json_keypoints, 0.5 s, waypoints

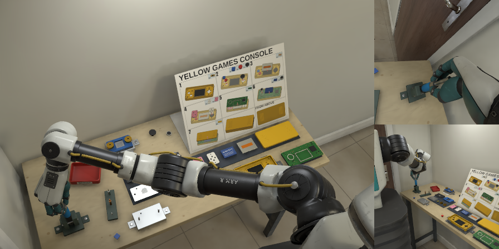R 563 -429 938, 0 1 -100, 50 87 1, 8, tips 16 34 124, 23 58 125, 5 58 125, -10 42 56, -22 41 51. Base. Camera 361 111 1993, -16 -57 -80, -97 22 4
{"arm": {"points": [562.5, -430.4, 1057.6, 555.6, -441.8, 937.5, 569.9, -417.2, 937.7], "thumb": [16.1, 34.5, 123.6], "index": [23.2, 58.0, 125.4], "middle": [5.4, 57.9, 124.9], "ring": [-9.9, 42.2, 56.1], "little": [-21.6, 41.4, 51.0]}, "base": [0.0, 0.0, 0.000]}

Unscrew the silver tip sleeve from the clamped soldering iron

{"arm": {"points": [563.2, -430.4, 1057.4, 558.1, -438.2, 937.4, 568.3, -421.0, 937.5], "thumb": [14.6, 45.5, 119.7], "index": [22.5, 52.4, 123.2], "middle": [5.5, 52.9, 122.5], "ring": [-10.0, 42.8, 55.9], "little": [-21.2, 41.4, 50.9]}, "base": [0.1, 0.0, 0.000]}
